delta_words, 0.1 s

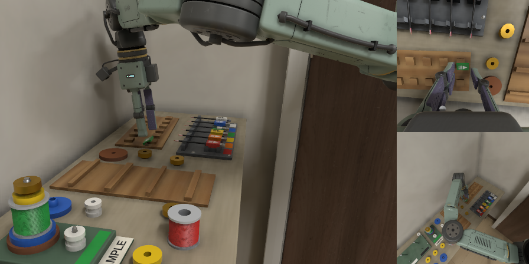R -114 226 739, 15 99 0, -7 2 -100, 35. Base. Camera 276, 1 30 95, 100 -4 0

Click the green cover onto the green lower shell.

R right 3 down 8 away 1 tipnear 2 tipright 3 B500500500
